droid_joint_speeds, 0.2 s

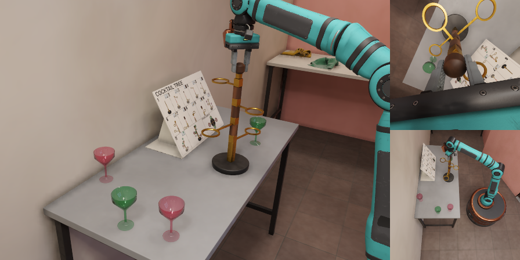R joints 0 6 74 0 100 21, 700 0 404, 0 0 -100, 37 93 0, 36. Camera -118 902 707, 69 -59 -42, -64 -77 4

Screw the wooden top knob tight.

[-0.01, 0.00, 0.00, -0.01, -0.01, 2.05, 1.00]
